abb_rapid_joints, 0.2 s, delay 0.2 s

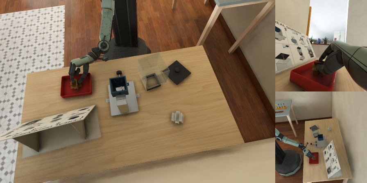R joints 2 10 60 -110 -39 148, 720 -147 881, 79 -24 -56, 25 -71 66, 7, tips 20 38 148, 21 75 150, 8 54 86, -13 48 79. Torso joints 749. Base. Camera 1098 273 1679, -39 -6 -92, -9 100 -3
MoveAbsJ [2.2,10.4,59.8,-110.5,-39.4,148.3], vmax, fine, tool0;
g_MoveTo 7.1;
Set_thumb [20.3,38.1,148.4];
Set_index [21.1,75.0,150.5];
Set_middle [8.3,53.6,85.7];
Set_ring [-13.4,48.2,79.0];
Set_torso [748.7];
Set_base [0.0,0.0,0.0];

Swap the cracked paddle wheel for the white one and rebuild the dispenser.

MoveAbsJ [1.6,8.7,64.0,-107.1,-39.0,144.1], vmax, fine, tool0;
g_MoveTo 9.4;
Set_thumb [17.6,34.9,149.3];
Set_index [20.5,75.3,150.5];
Set_middle [8.3,53.4,88.4];
Set_ring [-13.4,48.2,79.2];
Set_base [-0.1,0.0,0.0];
